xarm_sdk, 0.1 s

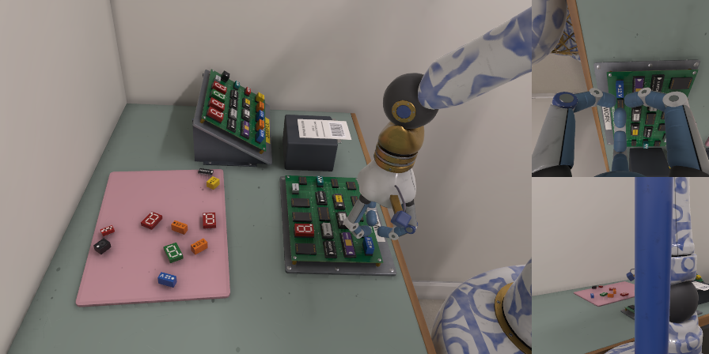R 317 -143 68, 0 0 -100, 86 -51 0, 15, tips 0 -15 132, 14 7 132, -14 7 133. Base. Camera 526 374 594, -3 -78 -63, -100 -1 6
arm.set_servo_cartesian([317.1, -142.6, 67.5, -179.8, -0.1, 59.5])
arm.set_gripper_position(89)
arm.move_thumb(0.0, -15.4, 132.5)
arm.move_index(13.7, 7.3, 132.3)
arm.move_middle(-13.6, 7.4, 132.7)
base.move(0.0, 0.0, 0.0)

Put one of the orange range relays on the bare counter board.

arm.set_servo_cartesian([321.5, -142.4, 70.7, -179.8, -0.1, 58.7])
arm.set_gripper_position(100)
arm.move_thumb(0.0, -16.9, 132.5)
arm.move_index(14.8, 8.4, 132.3)
arm.move_middle(-14.8, 8.4, 132.8)
base.move(-0.1, 0.0, 0.0)
